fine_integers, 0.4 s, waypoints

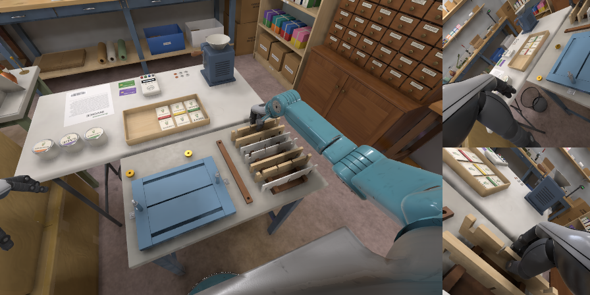R 604 -367 53, 0 0 -100, 100 0 0, 5, tips 15 36 124, 24 56 126, 6 56 125. L 413 313 218, 1 0 -100, -94 34 0, 96, tips 15 12 123, 21 -106 124, 4 -106 125. Base. Camera 133 -27 622, 58 -22 -79, -36 -93 0
60439,-36722,5346,22164,22221,5,504,1515,3585,12389,2420,5570,12573,580,5607,12485,41280,31285,21786,-18048,25624,-4,9600,1516,1197,12310,2120,-10565,12424,411,-10618,12530,0,0,0

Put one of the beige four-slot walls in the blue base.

60248,-35589,12698,22162,22216,17,0,1640,5000,11886,2231,4753,12212,544,4925,12185,41268,31288,21790,-18048,25624,-6,9600,1516,1197,12310,2121,-10565,12425,411,-10618,12530,-9,-9,0
